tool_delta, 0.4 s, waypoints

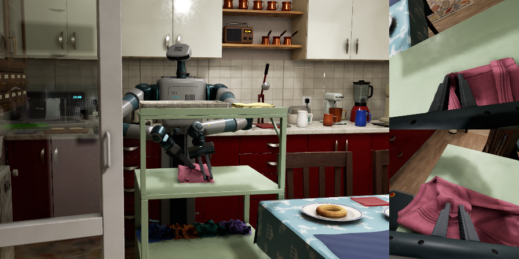R -12 473 2290, 67 70 23, 32 0 -95, 20. L 68 476 2065, 23 82 -53, -97 25 -4, 20. Base. Camera 1301, 0 12 99, 100 -1 0

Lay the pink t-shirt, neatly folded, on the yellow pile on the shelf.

R509497479500500500501 L509499483497501498500 B500500500
